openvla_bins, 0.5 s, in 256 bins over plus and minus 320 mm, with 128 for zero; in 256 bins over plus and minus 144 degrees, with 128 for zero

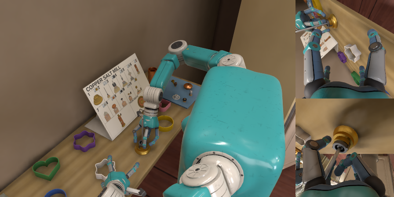R -5 193 1101, -13 97 19, 97 16 -16, 53, tips 0 -50 123, -17 0 79, 0 17 123, -43 0 123. L -101 279 919, 0 -5 100, 51 86 4, 126, tips 0 73 123, 73 0 123, 0 -73 123, -73 0 123. Base. Camera 1697, 1 -79 -62

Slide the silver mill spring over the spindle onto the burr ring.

128 109 113 128 128 128 109 128 128 128 128 128 128 128 128 128 128 128 128 128 128 128 128 128 128 255 128 128 128 128 128 128 128 128 128 128 128 128 128 128 128
